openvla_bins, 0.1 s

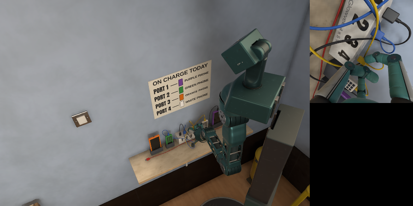R 279 185 1599, -30 -27 91, -25 -90 -35, 27, tips 0 30 107, 15 9 137, -16 9 137. Base. Camera 1285, -12 -75 -65

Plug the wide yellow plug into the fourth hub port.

128 129 129 128 128 128 20 128 128 128 128 128 128 128 128 128 128 128 128
